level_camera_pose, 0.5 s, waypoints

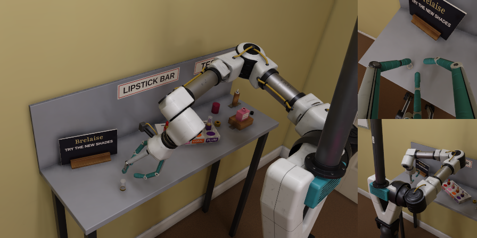R -68 785 831, -53 82 21, 70 29 66, 36, tips 0 -25 199, 21 12 199, -21 12 200. Base. Camera 858, 6 56 82, 99 -11 0
R483696458447582521570529566036t500500500i500500500m500500500 B500500500

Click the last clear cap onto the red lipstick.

R480697452444580521568530567036
